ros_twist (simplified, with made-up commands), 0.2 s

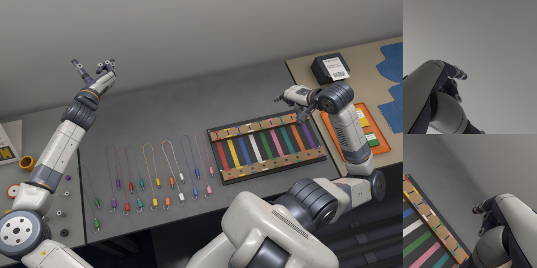R 343 -468 1034, 0 0 -100, 100 0 0, 72, tips 15 -12 123, 15 106 124, 6 44 75, -10 40 67, -21 39 60. L 788 -8 1179, 97 -21 13, 13 88 45, 72, tips 15 12 123, 15 -105 124, 6 -43 75, -10 -40 66, -22 -39 60. Base. Camera 77 97 1936, 36 -27 -89, -59 -81 0

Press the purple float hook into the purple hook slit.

right_twist: {linear: {x: 0.000, y: 0.000, z: 0.000}, angular: {x: 0.00, y: 0.00, z: 0.00}}
right_gripper: {position: 0.072}
right_thumb: {thumb_x: 0.000, thumb_y: 0.000, thumb_z: 0.000}
right_index: {index_x: 0.000, index_y: 0.000, index_z: 0.000}
right_middle: {middle_x: 0.000, middle_y: 0.000, middle_z: 0.000}
right_ring: {ring_x: 0.000, ring_y: 0.000, ring_z: 0.000}
right_little: {little_x: 0.000, little_y: 0.000, little_z: 0.000}
left_twist: {linear: {x: 0.021, y: 0.177, z: -0.239}, angular: {x: -0.42, y: 1.34, z: 0.73}}
left_gripper: {position: 0.072}
left_thumb: {thumb_x: 0.000, thumb_y: 0.000, thumb_z: 0.000}
left_index: {index_x: 0.000, index_y: 0.000, index_z: 0.000}
left_middle: {middle_x: 0.000, middle_y: 0.000, middle_z: 0.000}
left_ring: {ring_x: 0.000, ring_y: 0.000, ring_z: 0.000}
left_little: {little_x: 0.000, little_y: 0.000, little_z: 0.000}
cmd_vel: {linear: {x: 0.000, y: 0.000}, angular: {z: 0.00}}
